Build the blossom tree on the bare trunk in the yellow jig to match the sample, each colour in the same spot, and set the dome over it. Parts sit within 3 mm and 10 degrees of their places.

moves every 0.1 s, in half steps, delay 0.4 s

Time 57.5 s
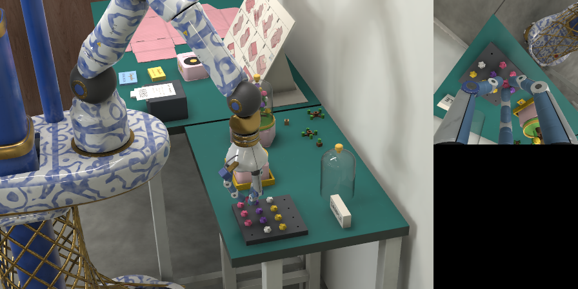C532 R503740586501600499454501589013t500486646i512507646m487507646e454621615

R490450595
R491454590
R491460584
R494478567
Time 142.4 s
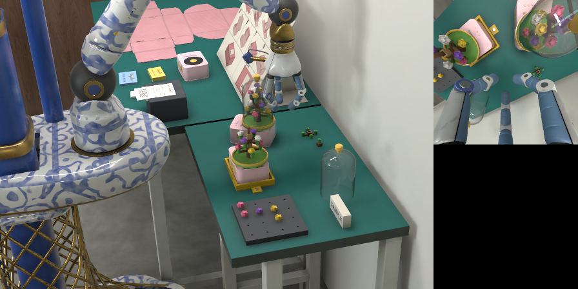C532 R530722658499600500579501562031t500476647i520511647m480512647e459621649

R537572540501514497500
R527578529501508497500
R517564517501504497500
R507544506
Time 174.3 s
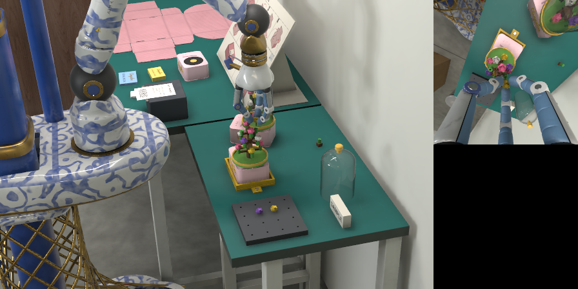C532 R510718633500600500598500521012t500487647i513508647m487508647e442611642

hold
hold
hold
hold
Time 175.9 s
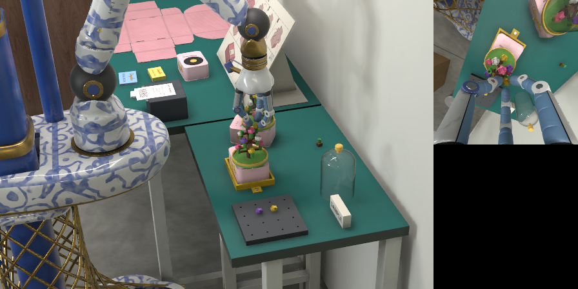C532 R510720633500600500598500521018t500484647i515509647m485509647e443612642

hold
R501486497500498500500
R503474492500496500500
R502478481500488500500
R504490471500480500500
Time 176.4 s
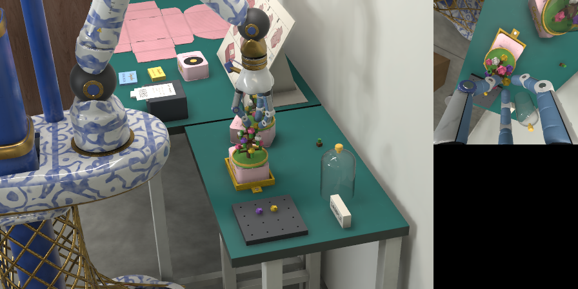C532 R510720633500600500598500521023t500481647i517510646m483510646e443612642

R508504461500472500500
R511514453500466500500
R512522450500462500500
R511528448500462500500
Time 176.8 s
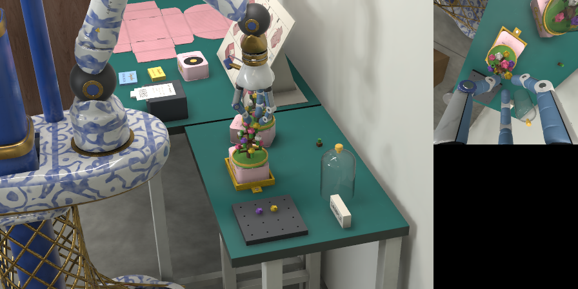C532 R511716631500600500596500527023t500481647i517510646m483510646e442611642

R511534448499462498500
R510540447499462498500
R508542447499462498500
R509542449499464498500
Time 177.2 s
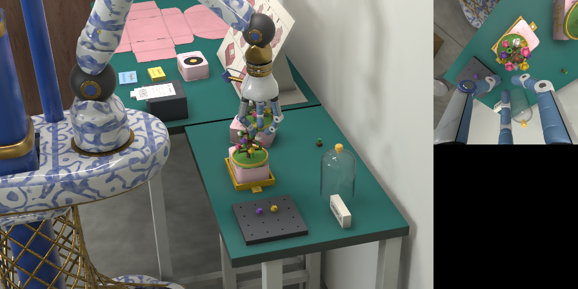C532 R513719621500600501587500550023t500481647i517510646m483510646e446613639

R511542448499464498500
R511542448500462500500
R510542447498462501500
R509542449499464498500
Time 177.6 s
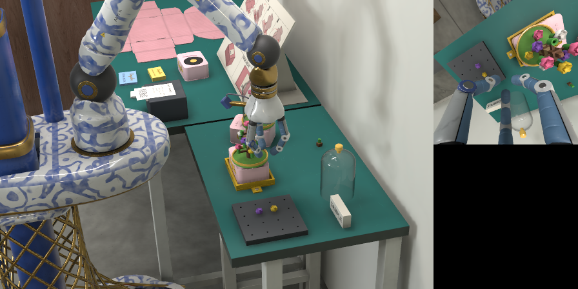C532 R514728610500600501570500572023t500481647i517510646m483510646e453616634

R508538456499468498500
R507536463499472498500
R506532475499480498500
R502528486499490498500
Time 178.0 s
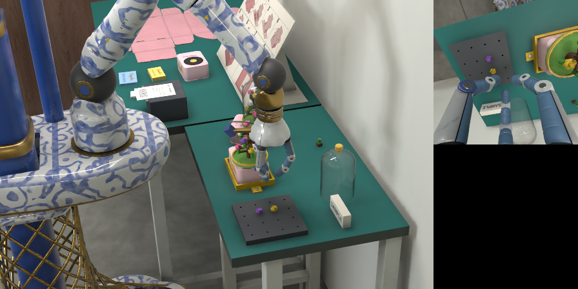C532 R517738598499600500545500589023t500481647i517510646m483510646e461623624

R501518493499496498500
hold
hold
hold
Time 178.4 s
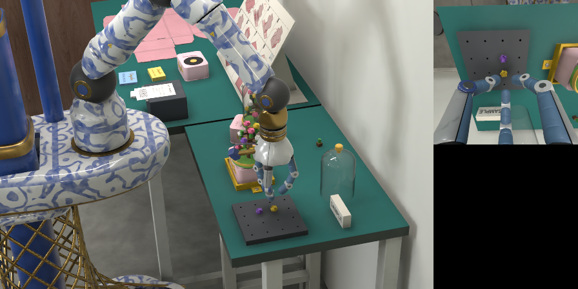C532 R518744592500600500531500595023t500481647i517510646m483510646e464627620

R500500500
R500502500
R499514498
R499526498
R500534500
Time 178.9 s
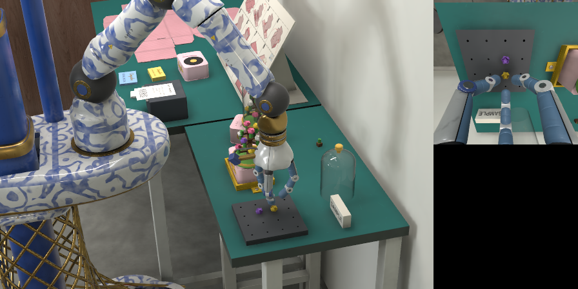C532 R518746592500600500531500595023t500481647i517510646m483510646e465628619

R500532500
R500524500
R500514500
hold
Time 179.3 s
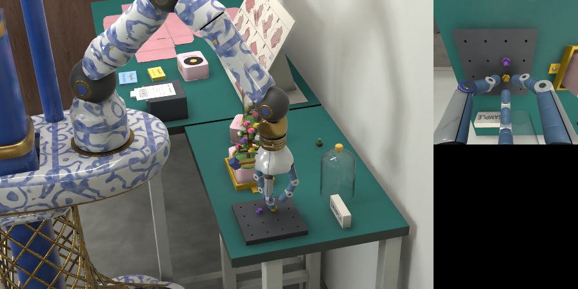C532 R518750591500600500531500595023t500481647i517510646m483510646e466629618

R500500500
Rt500504499i498499500m502499500
Rt500506499i496498500m503498500
Rm503498500
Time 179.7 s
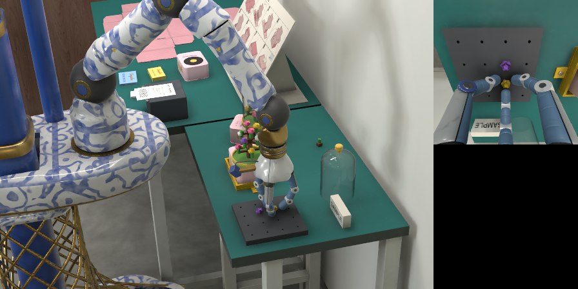C532 R518754592500600500531500595023t500481647i517510646m483510646e469632617

Rt500504500i496497500m504498500
Rt500504500i496497500m504498500
Rt500502500i500499500m501499500
Rt500502499i496498498m503498498
Rt500502498i495498497m504498497
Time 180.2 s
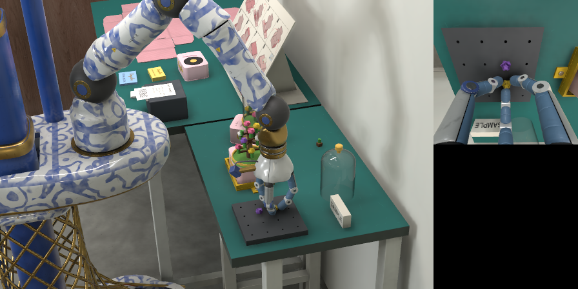C532 R518754592500600500531500595015t500486646i514508647m486508646e469632617

Rt500504498i494497497m505497498
hold
Ri495497498
hold
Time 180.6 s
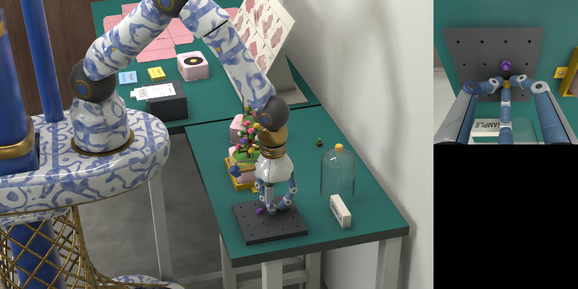C532 R518754592500600500531500595013t500487647i513508647m487508646e469632617

hold
R498482501
R497466504
R492450517
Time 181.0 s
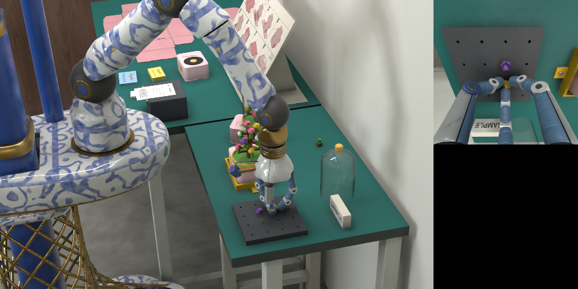C532 R518754592500600500531500595012t500488646i513508647m487507647e469632617

R486444531
R479436550
R472430564501500502500
R471428569
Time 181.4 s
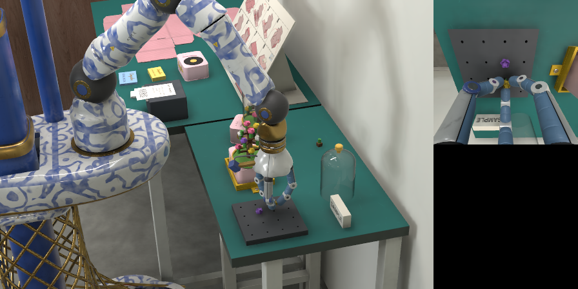C532 R518750592501600500531500595012t500488646i513508647m487507647e467630618

R471428569
R471428569
R471430569
R472434566
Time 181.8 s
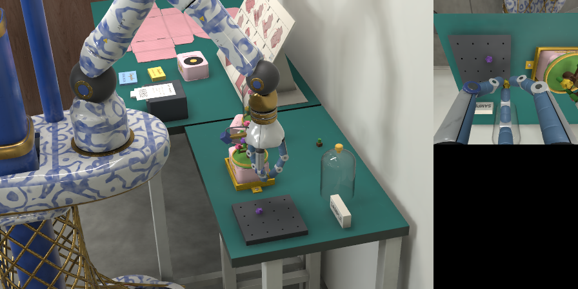C532 R513736603501600500531500595012t500488646i513508647m487507647e458621625

R472444564
R474466558m506498498
R477488550
R485506538
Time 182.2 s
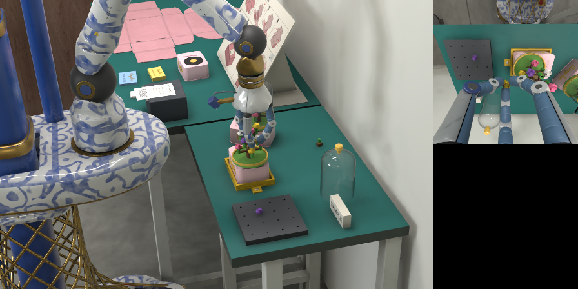C532 R507721618501600500531500595012t500488646i513508647m487507647e444612633

R491512524
R494512511
R498506505
hold
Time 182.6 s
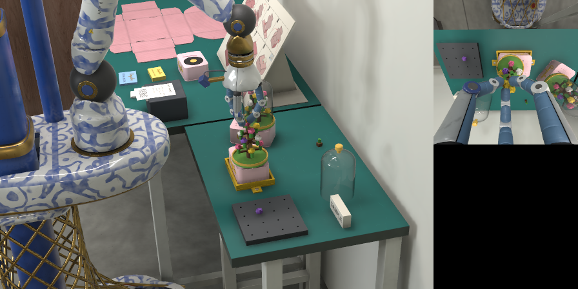C532 R502715630501600500531500595012t500488646i513508647m487507647e434609638

hold
hold
hold
R500504500
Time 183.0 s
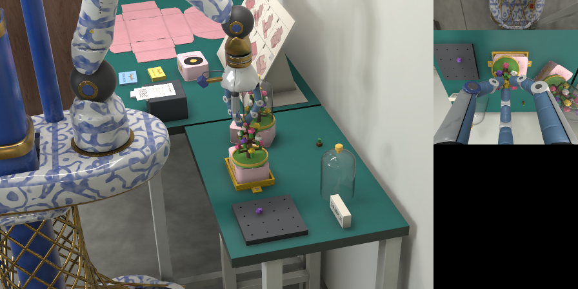C532 R501717632500600500531500595012t500488646i513508647m487507647e434609638

R500510500
R500512500
R500510500
R499508498
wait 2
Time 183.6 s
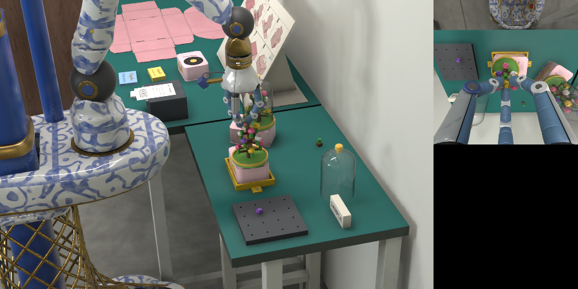C532 R501718632500600500531500595012t500488646i513508647m487507647e435609638

hold
hold
Rt500503499i496497498
Rt500501499i498498499m503499498
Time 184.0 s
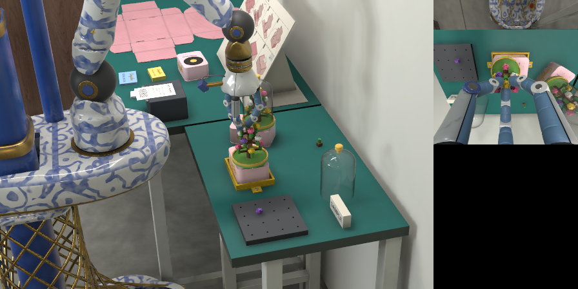C532 R501720631500600500531500595012t500488646i513508647m487507647e436609638

Rt500500499i500501500m499500500
Rt500499500i501501500m499501500
Rt500498500i501501500m498501500
Rt500498500i502501500m498501500
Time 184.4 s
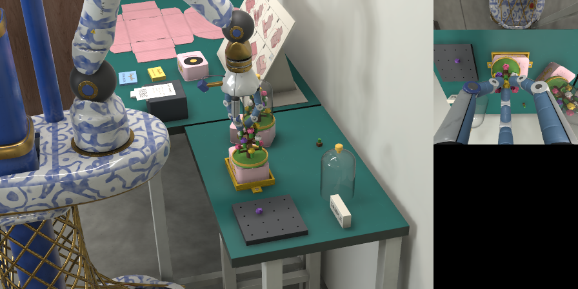C532 R501720631500600500531500595012t500487646i513508647m487507647e436609638

Rt500496500i503502500m497502500
Rt500496500
Ri502501500
Rt500498500
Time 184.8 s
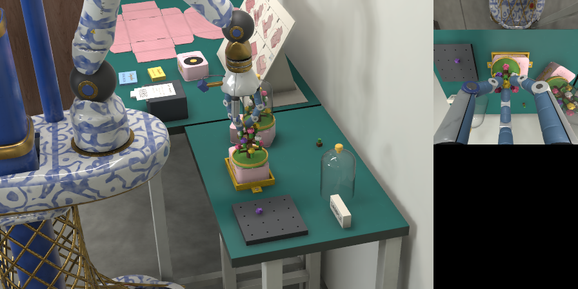C532 R501720631500600500531500595015t500486646i514508647m486508647e436609638

hold
hold
hold
hold
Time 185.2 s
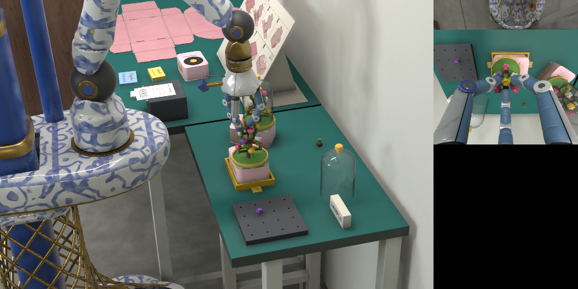C532 R501720631500600500531500595022t500482646i517510647m483510647e436609638

hold
R504486503t500501500i497498499m503498499
R508474507t500503499i495497498m505497498
R520476515
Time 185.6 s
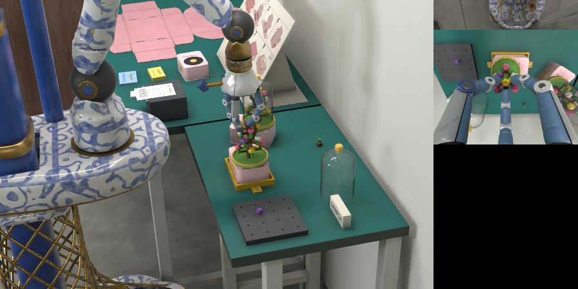C532 R501720631500600500531500595023t500481646i517510647m483510647e436609638

R536488525i496498498m504498498
R555502538500498500500t500499500i500499500m500500501
R569514549500496500500t500499501i503501501m497502501
R576530555500496500500
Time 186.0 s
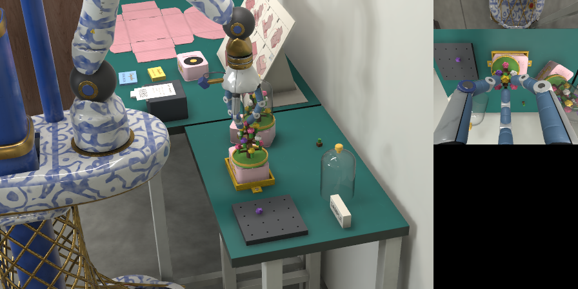C532 R503717632500600500531500595017t500482646i514508646m486508646e435609638

R578544554m498501501e582540524
R576552553500498500500i501501501
R576554553501496497500
R576554553501496497500
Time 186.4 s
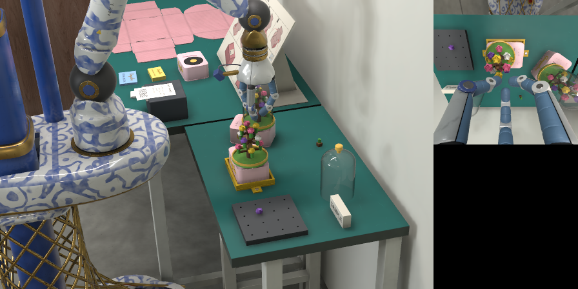C532 R513717639500600500530500596016t500483646i513507645m487507646e444612639

R576554553501496497500
R576554553
R575554551501498497500
R568552546501498497500
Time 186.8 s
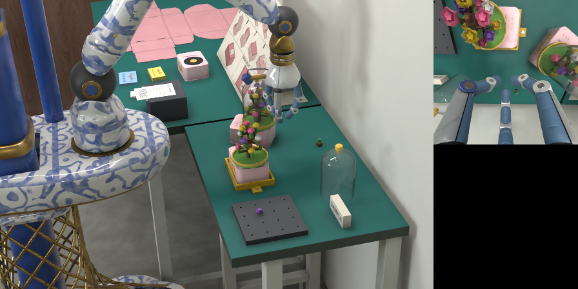C532 R529727650499600500527501596019t500482646i515509647m485509647e461621644

R556546540501498497500
R536538525501498497500
R519528513
R508516503
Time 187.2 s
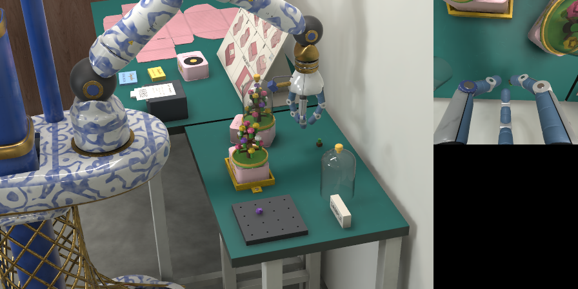C532 R545738661499600500526500597019t500482646i515509647m485509647e476635649

R503508501
hold
hold
R500498500
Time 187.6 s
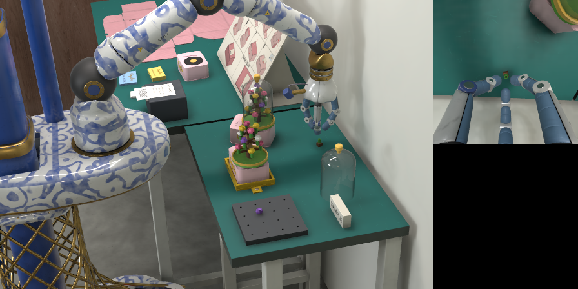C532 R553746667499600500524500597019t500482646i515509647m485509647e483646652

hold
hold
R500502500500506500500
R502508499500512500500
R502516499500514500500
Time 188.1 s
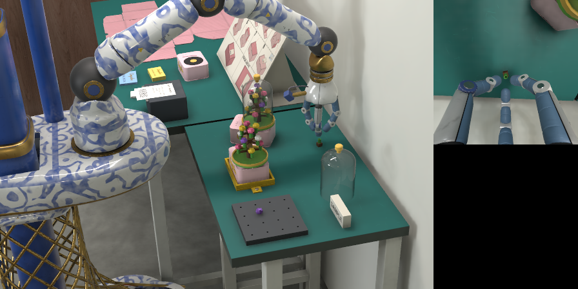C532 R554747667500600500524500597019t500482646i515509647m485509647e484646652

R500522500500512500500
R500528500
R500528500
R500522500
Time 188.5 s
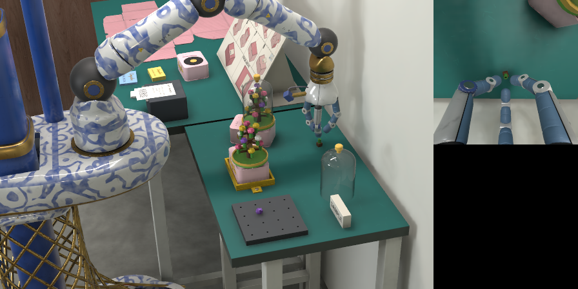C532 R554748667500600500529500596019t500482646i515509647m485509647e484647653

R500512500
R500506500
hold
hold
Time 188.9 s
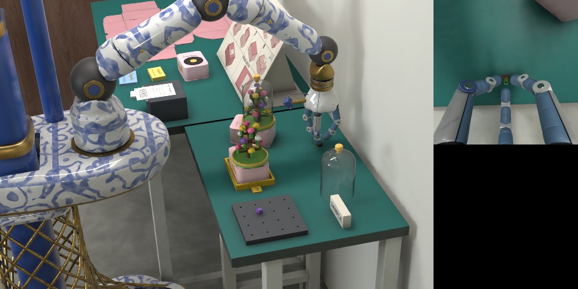C532 R554754667500600500533500594019t500482646i515509647m485509647e486649653

Rt500502500i497499500m503499500
Rt500505500i495497500m505497500
hold
Rt500505500i495497500m505497500
Rt500505500i495497500m505497500
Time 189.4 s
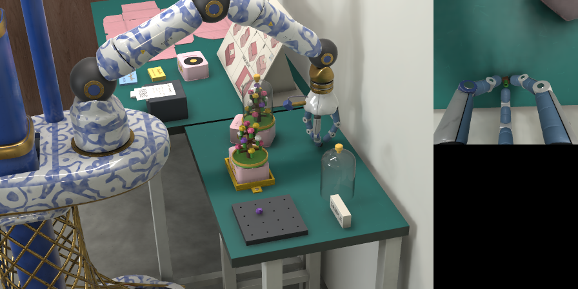C532 R554755667500600501533500594019t500482646i515509647m485509647e486650653

Rt500505500i495497500m505497500
Rt500501500i497498499
Rt500503498i495497497m505497497
Ri495497496m505497496
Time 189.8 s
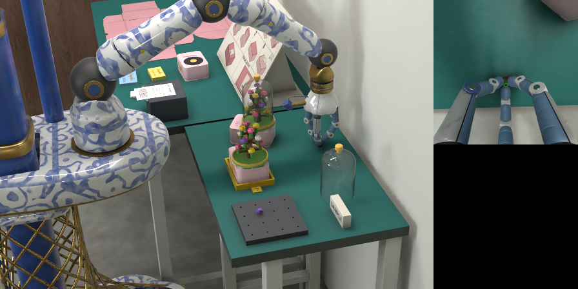C532 R554755667500600501533500594006t500489647i510506647m490505647e486650653

hold
hold
hold
R493482494500502500500
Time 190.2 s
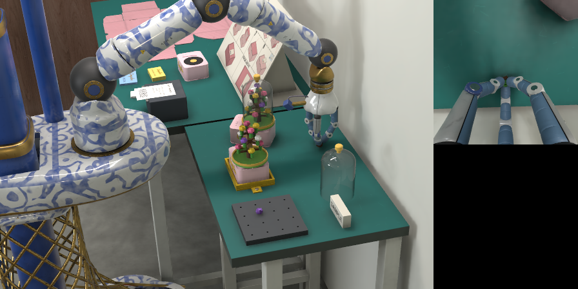C532 R554755667500600501533500594004t500489647i509505647m492505647e486650653

R483464488500506500500
R462448471500512500500
R443440458498516501500
R431432451498518501500
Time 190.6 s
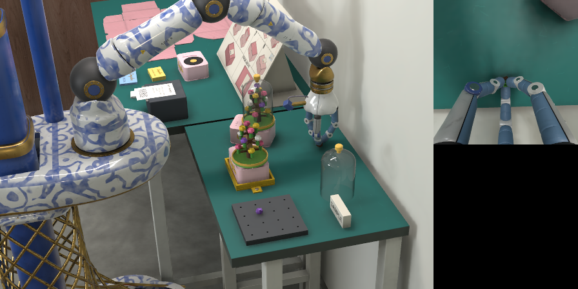C532 R554755667500600501533500594004t500489647i509505647m492505647e486650653

R427430448500518500500
R425428444501520502500
R426428442499520503500
R425430444499520503500
